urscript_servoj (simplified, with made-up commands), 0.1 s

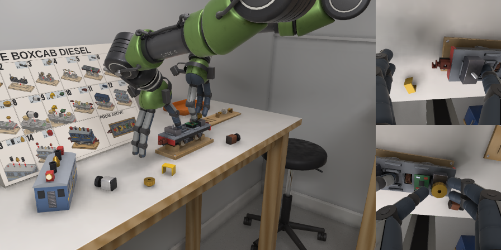R joints -14 20 63 37 -84 86, 553 -47 89, 1 -5 -100, 22 -97 5, 29, tips 0 -23 145, 12 22 146, -12 23 147. L joints -2 19 56 49 -80 78, 558 104 56, 0 -14 -99, -3 -99 14, 126, tips 0 75 145, 12 -74 147, -12 -74 147. Torso joints 843. Base. Camera 26 689 351, 58 -76 -31, -79 -61 2
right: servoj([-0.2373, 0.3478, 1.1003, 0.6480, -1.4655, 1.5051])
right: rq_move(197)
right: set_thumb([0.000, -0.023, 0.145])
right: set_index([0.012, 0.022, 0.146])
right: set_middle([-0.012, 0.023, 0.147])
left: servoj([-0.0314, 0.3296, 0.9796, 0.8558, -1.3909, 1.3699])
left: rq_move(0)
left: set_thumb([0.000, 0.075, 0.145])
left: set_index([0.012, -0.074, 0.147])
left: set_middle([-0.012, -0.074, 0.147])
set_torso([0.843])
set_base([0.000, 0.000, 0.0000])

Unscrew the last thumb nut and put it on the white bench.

right: servoj([-0.2602, 0.2445, 1.2466, 0.5598, -1.1234, 2.0660])
right: rq_move(198)
right: set_index([0.012, 0.022, 0.147])
left: servoj([-0.0427, 0.3320, 0.9683, 0.8236, -1.3721, 1.3820])
left: rq_move(17)
left: set_thumb([0.000, 0.063, 0.150])
left: set_middle([-0.012, -0.073, 0.147])
